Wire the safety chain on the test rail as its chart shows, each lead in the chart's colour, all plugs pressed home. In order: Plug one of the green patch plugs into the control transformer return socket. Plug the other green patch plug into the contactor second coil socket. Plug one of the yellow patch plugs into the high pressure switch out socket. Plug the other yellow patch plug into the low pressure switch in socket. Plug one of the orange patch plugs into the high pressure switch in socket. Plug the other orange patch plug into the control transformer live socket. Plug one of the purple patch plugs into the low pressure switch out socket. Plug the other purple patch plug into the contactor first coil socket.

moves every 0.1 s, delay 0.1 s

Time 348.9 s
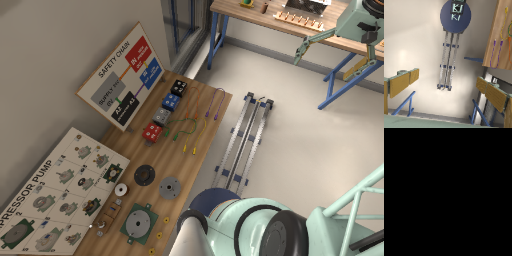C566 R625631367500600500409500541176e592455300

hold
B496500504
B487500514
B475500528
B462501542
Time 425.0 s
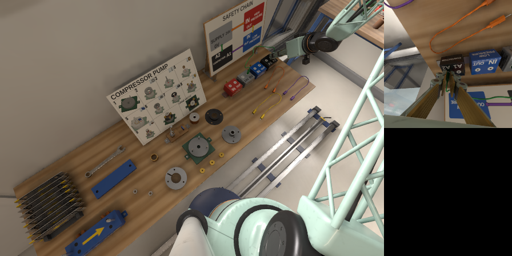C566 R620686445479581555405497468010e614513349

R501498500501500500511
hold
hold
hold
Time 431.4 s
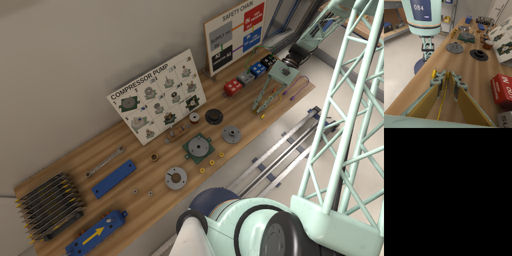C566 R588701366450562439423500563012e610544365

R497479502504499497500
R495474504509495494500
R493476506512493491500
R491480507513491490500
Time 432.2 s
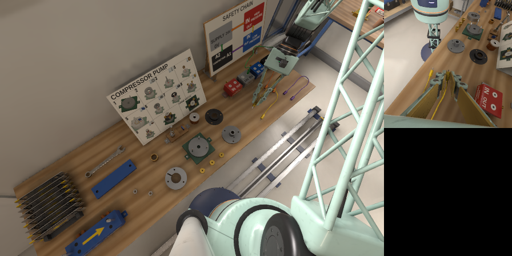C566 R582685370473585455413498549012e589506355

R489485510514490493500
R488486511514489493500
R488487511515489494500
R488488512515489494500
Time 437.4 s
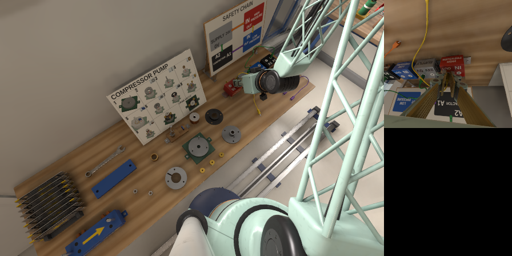C566 R561687398479577560405500467012e581505356

R500502501
R500499501
R500498500
R501498500
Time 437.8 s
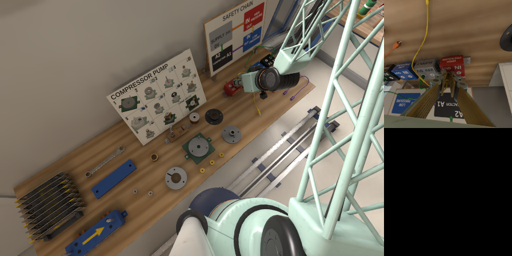C566 R561687398480579558405499468012e580503354

hold
R501498500500500500500
hold
hold
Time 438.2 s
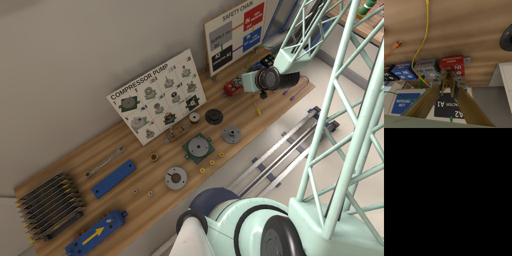C566 R561687398480579558405500468012e579502354

R501498500501500500510
hold
hold
hold
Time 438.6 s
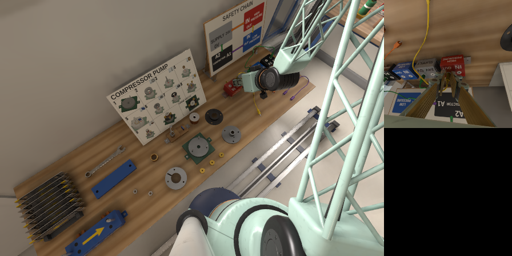C566 R562687398480579558405500468022e580502354

hold
hold
R501490493500501500500
R504480487499501499500
R505474485494501495500
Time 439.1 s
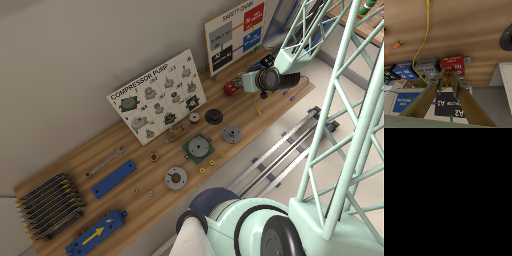C566 R562684396481579559405500469022e579498351

R505476486487501492500
R504478488483502490500
R507481487481503490500
R509486488480504491500
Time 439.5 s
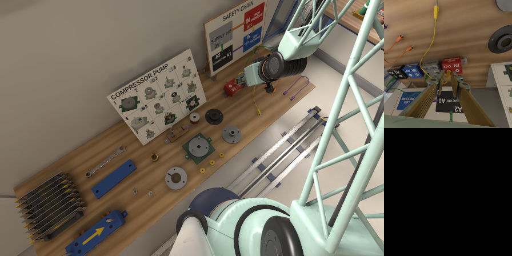C566 R564675391489587547405504470022e572484341

R510490487480504492507
R513494486481504492500
R514497487481505493514
R515500487480505495500
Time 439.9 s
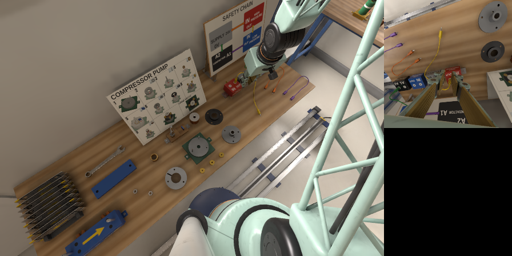C566 R569671384502598520404507473025e563475334

R517500487480505496511
R518505485480505496500
R518509485480505496506
R519511485479504496500
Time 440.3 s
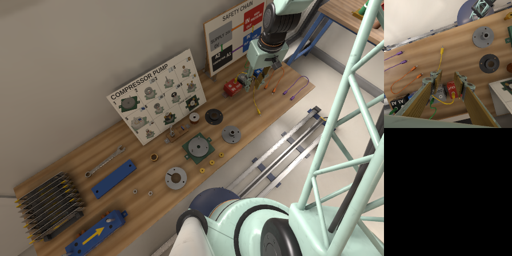C566 R575671379506600496403505478042e564478337

R519513485479504496505
R517514486479503497500
R516515486480503497500
R516517488480503497500
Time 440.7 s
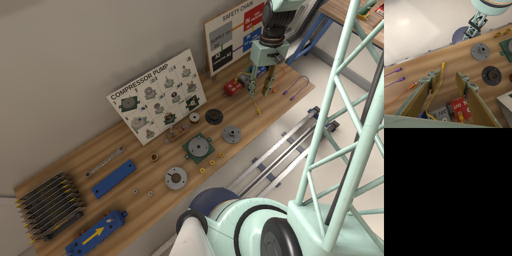C566 R583677372509593463402502483054e569495351

R515519489479502497500
R513521491479501497500
R510522493480501497500
R507522495483501498500
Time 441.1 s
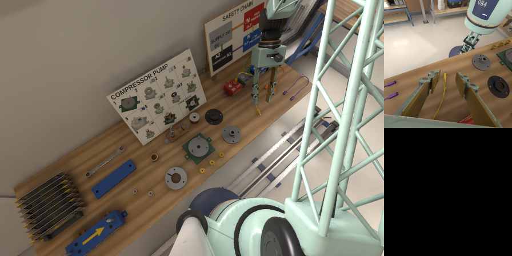C566 R588683368509580441401501486054e572512361

R505522496487500499500
R503518498493500499500
R501512499
R500507499
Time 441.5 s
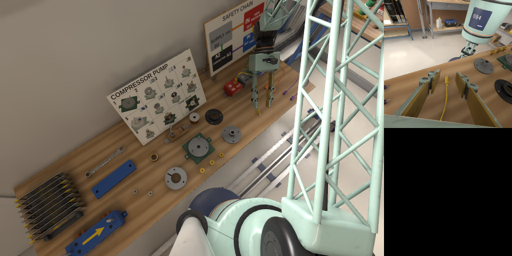C566 R591692366509567426401500487054e574533371

hold
R500502501
hold
hold
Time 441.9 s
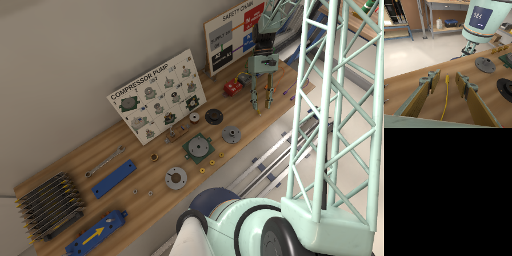C566 R591693366510567426401500487054e574534371

hold
R499506500500495500473
R499513500500491500500
R498515500500491500500
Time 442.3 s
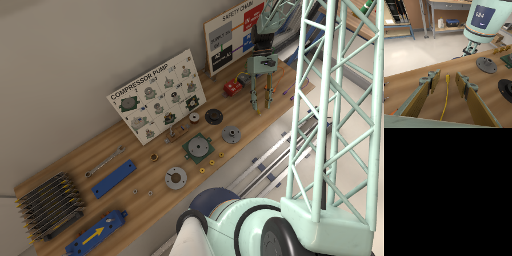C566 R590696366514567427402500481054e571535372

R500513499500495500500
R500510500500498500500
R500506501
hold
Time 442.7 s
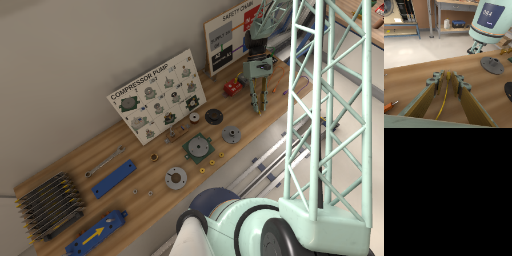C566 R590700366518566427403500476027e569539374

R500501500
R500501500501500500473
hold
hold
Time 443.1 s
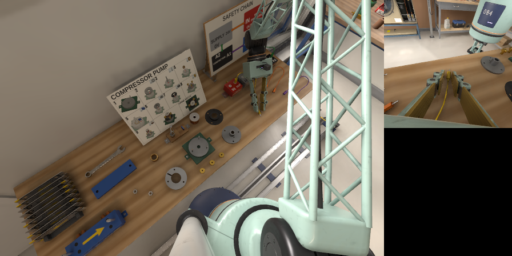C566 R590700366518567428403500476019e569539374

hold
hold
hold
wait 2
R500488501501500500500
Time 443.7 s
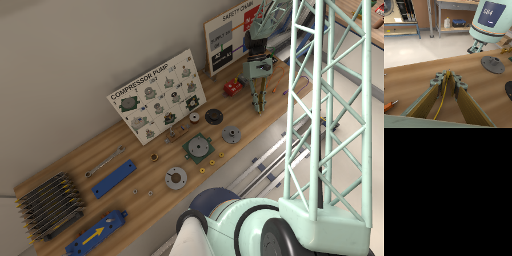C566 R590700366518567428403500476012e569538374

R500476502504499500500
R500467506510499500500
R500467510516498501500
R500470515518498502500
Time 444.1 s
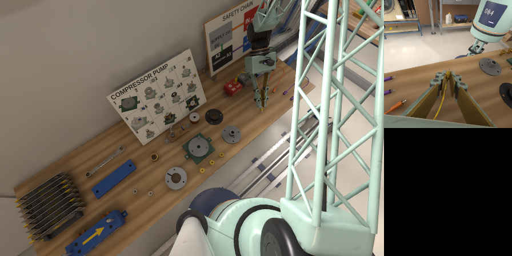C566 R590689369519576438403503474012e568520366

R501473517519498502500
R501478519519498502500
R501479521519498502500
R501481524519498502500
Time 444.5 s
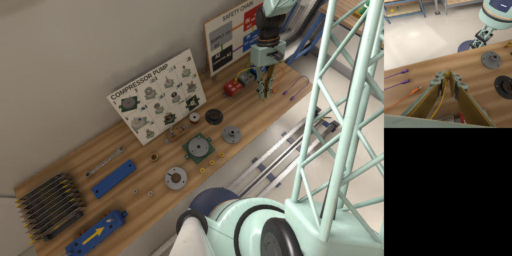C566 R591679377519591462404508472012e568498353

R502483526519498502500
R502485527519498503500
R502487528520498503500
R502489529520497503500
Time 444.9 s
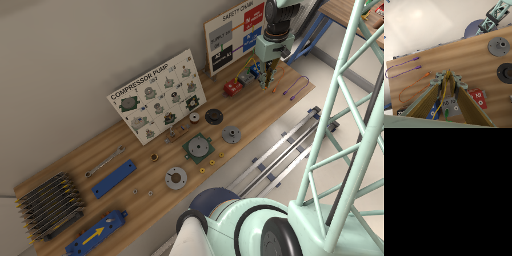C566 R591672388517598488405513473012e569485343

R501491530520497504500
R501493531519497504500
R502495531519497505500
R502498531519496506500
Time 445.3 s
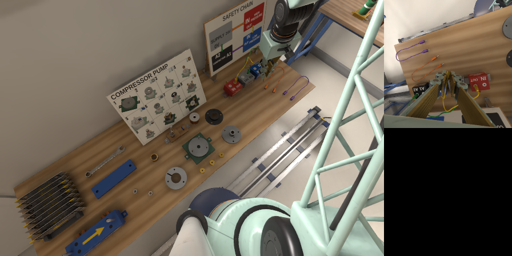C566 R592670399512598512405515472012e572481338

R503500530520496506500
R503503528520496507500
R502506526519496508500
R501507523518496510500
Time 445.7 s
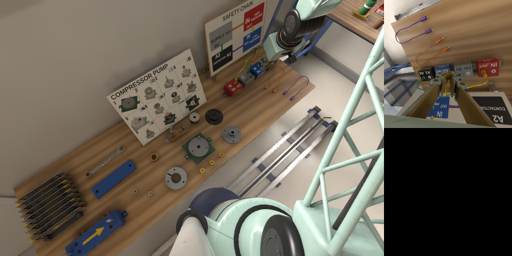C566 R593670413502591541405515471012e581482338

R501509520517496511500
R503511515517496511500
R503512513516497511500
R502515511512498510500
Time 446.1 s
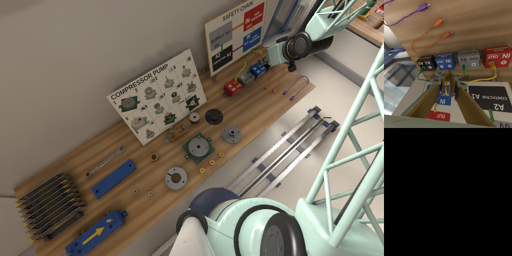C566 R593673420487579560405508469012e594492342

R500516509507498507500
R500514505
R501510502
R500506500
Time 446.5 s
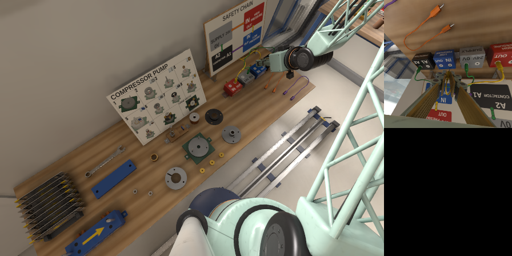C566 R593678423481574565405504468012e601500346

R500503500
R500501500
hold
hold
R500503500
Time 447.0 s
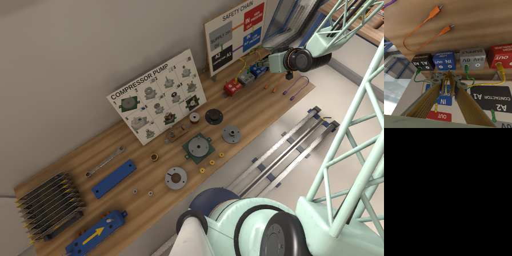C566 R593679423482574564405504468012e601501347

R501506500
R501507500
R501506500
R500505500
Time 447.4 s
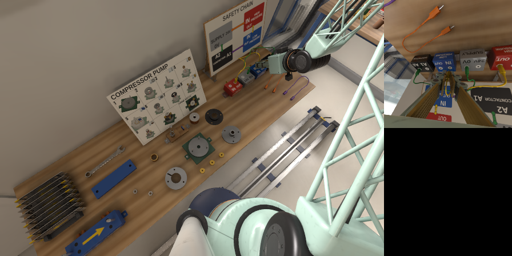C566 R594681423481574564405504468012e601503348

R500505500
R500505500
R500505499
R500504500
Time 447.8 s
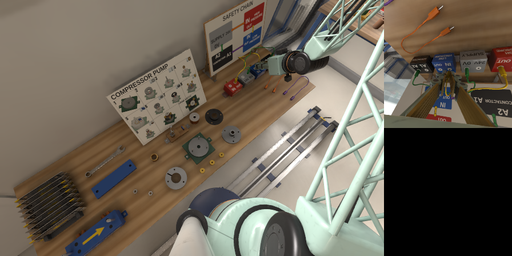C566 R594683423481574565405504468012e602505349

hold
hold
R500505500
R499508500
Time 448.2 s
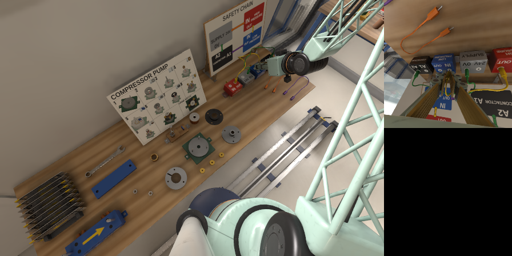C566 R594684423481574565405504468012e602505349

R498511501
R499513501
R500515501
R500516501
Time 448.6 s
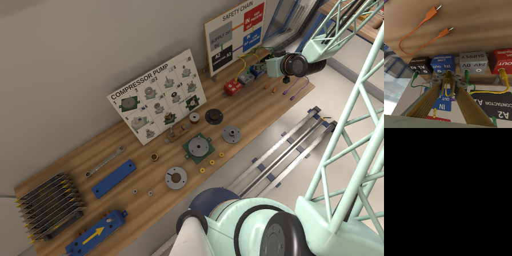C566 R593685423481573566405504468012e602507351

R500513501
hold
hold
hold
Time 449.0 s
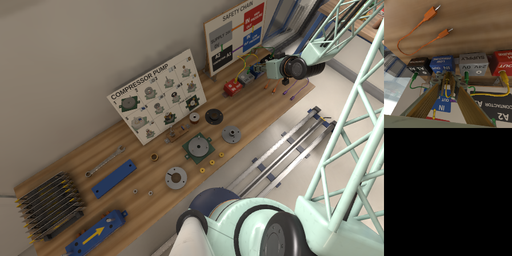C566 R593687423481572566405504468012e603509352

R500506501
R500502501
R500499501
R500498501
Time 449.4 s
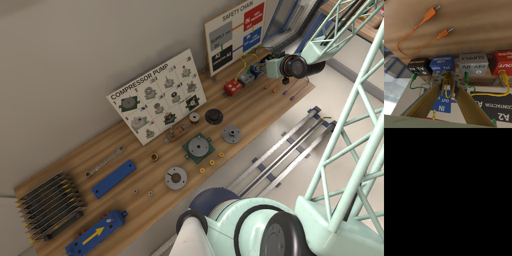C566 R593686423481574564405504468012e602507351

hold
hold
R500498500501500500510
hold
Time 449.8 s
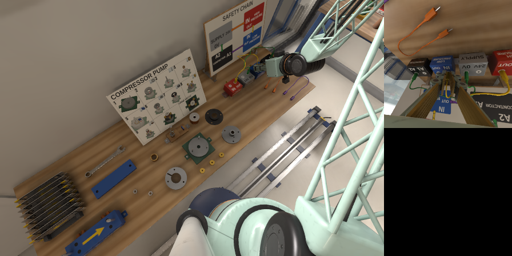C566 R593686423481575564405504468012e602507351

hold
hold
hold
hold
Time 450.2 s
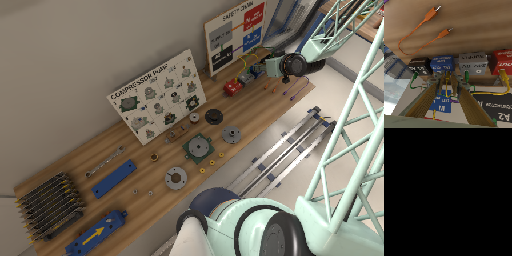C566 R593686423482574565405504468022e602507351

R502491494
R504483488499502500500
R504477485494505497500
R502479487489507494500
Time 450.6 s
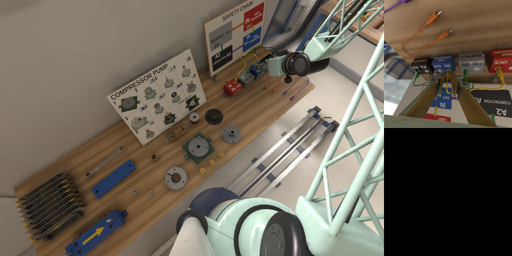C566 R594681420483575564405504470022e601503348

R501482491485509493500
R502485491484511493500
R502488494484512494500
R501490494484512496500
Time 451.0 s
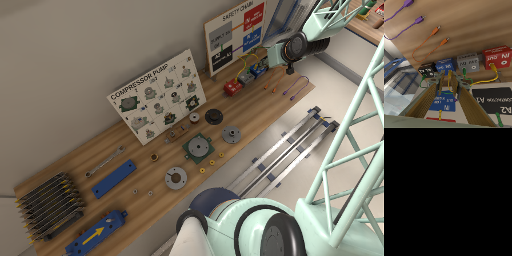C566 R595674415499588548402508484022e586487340

R503491494484512497500
R504494496485512498504
R505495497486512499500
R507496497485513501510
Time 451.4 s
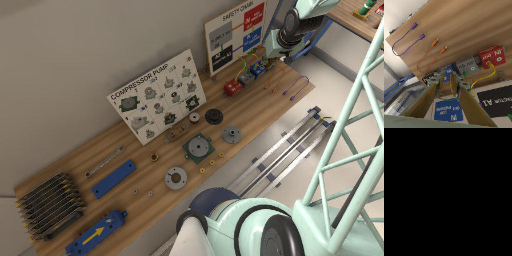C566 R596671413507595531400509497022e580484339

R508498497485513502500
R507501496485512502516
R508504496485512503500
R508504496485512504521
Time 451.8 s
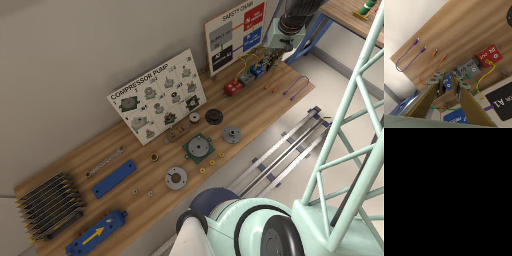C566 R599670411507599509401506514023e579486342

R509507496485512505500
R509508496485511505508
R510511496485511506500
R509513497485510507505
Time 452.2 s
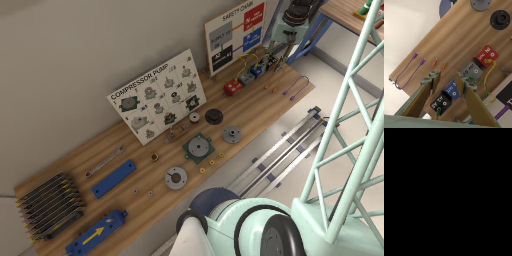C566 R603674409498599484405503531049e586499350

R510514496485510507500
R510515496485509508500
R509517497485508508500
R510519497485508509500
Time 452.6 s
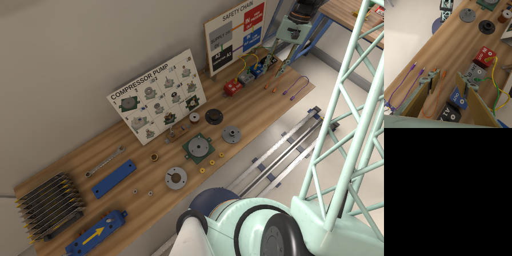C566 R606678408486593466409501542054e593512357

R509521498485508509500
R508522498485507509500
R505522499488505508500
R503522499492503506500
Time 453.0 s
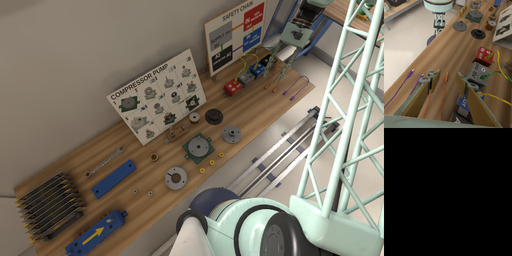C566 R610687407469580448414500552054e605543367

R502518498495502503500
R501513499
R500508500
R500503500501500500500
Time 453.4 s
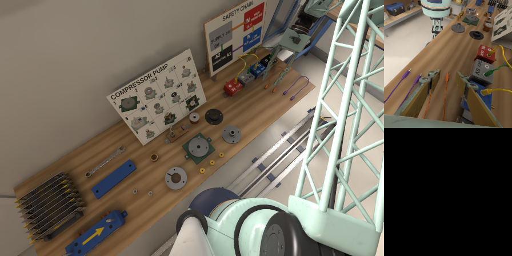C566 R610693407466576445415500553054e607553369

R500502500
hold
hold
hold
R500508500500499500473
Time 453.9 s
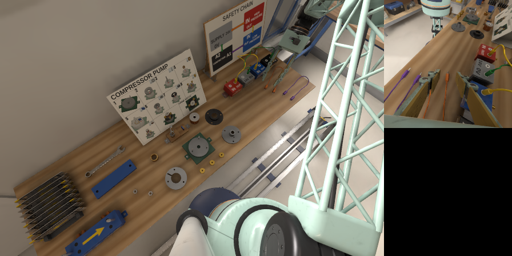C566 R610693407466577446415500553054e607552369

R500515500
R500517500
R500512500
R500508500
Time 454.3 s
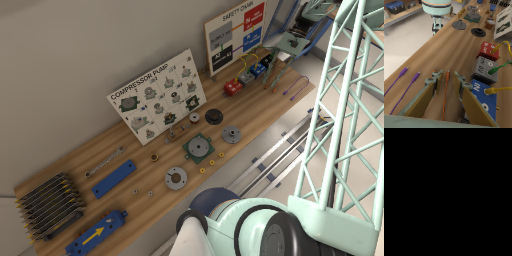C566 R610699407466576445415500552027e608557370

R500505501
hold
hold
R500501500501500500490
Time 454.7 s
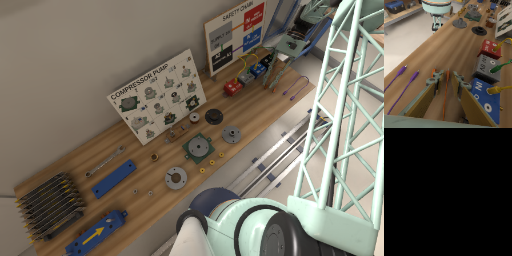C566 R610700407466576445415500552027e608558370

R500501500501500500490
R501501500500500500490
hold
R500501500500500500483
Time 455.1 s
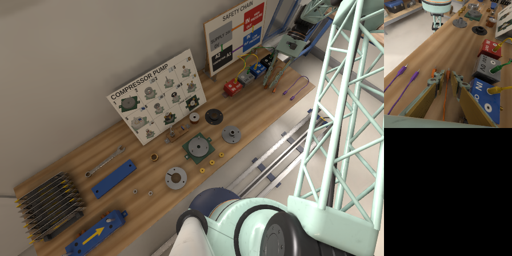C566 R611700407466577445415500552017e608558370

hold
hold
hold
hold
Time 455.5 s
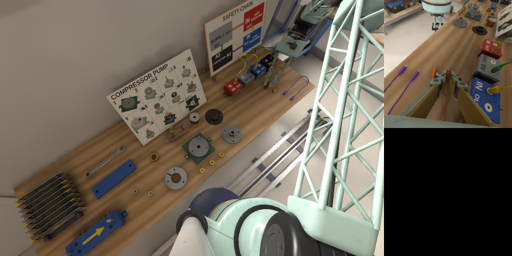C566 R611700407466577445415500552012e608558370

hold
R497489499502499499500
R495478497504498498500
R492473494508496495500
R490478492511495493500
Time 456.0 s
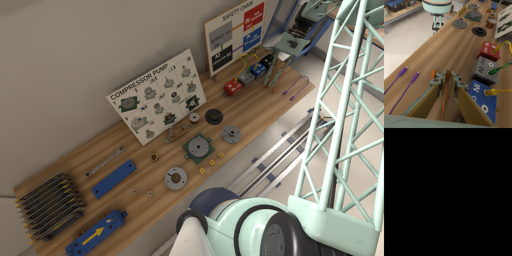C566 R609695406469579448414499551012e605545368

R487481490513493491500
R485482489515491491500
R483482488516490491500
R482482487515490492500
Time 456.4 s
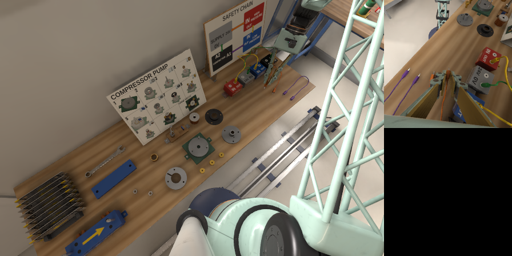C566 R604688402481590461410500543012e597523362

R481484486515490493500
R481486486514490494500
R481486485514489495500
R480487485514489496500
